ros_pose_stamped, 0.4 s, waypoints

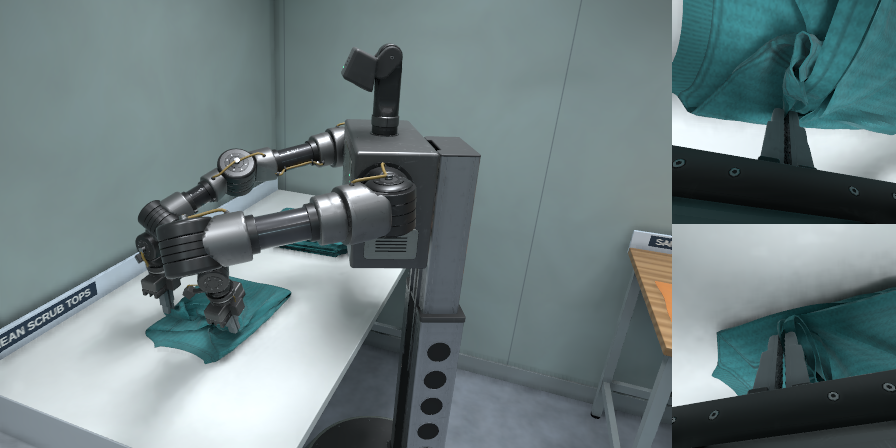R 607 -26 848, -3 -10 -99, -41 -91 10, 5. L 417 63 847, -14 -31 -94, -39 -86 34, 3. Base. Camera 226 1158 1598, -5 -92 -39, -100 5 3
right_pose: {position: {x: 0.6071, y: -0.0264, z: 0.8476}, orientation: {x: 0.976, y: -0.211, z: -0.006, w: 0.052}}
right_gripper: {position: 0.0053}
left_pose: {position: {x: 0.4167, y: 0.0627, z: 0.8468}, orientation: {x: 0.963, y: -0.207, z: -0.035, w: 0.171}}
left_gripper: {position: 0.0033}
base: {forward: 0.0000, left: 0.0000, turn_left: 0.000}

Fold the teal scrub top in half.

right_pose: {position: {x: 0.6125, y: -0.0103, z: 0.8420}, orientation: {x: 0.976, y: -0.207, z: 0.037, w: 0.049}}
right_gripper: {position: 0.0067}
left_pose: {position: {x: 0.4235, y: 0.0788, z: 0.8413}, orientation: {x: 0.961, y: -0.206, z: -0.039, w: 0.181}}
left_gripper: {position: 0.0052}
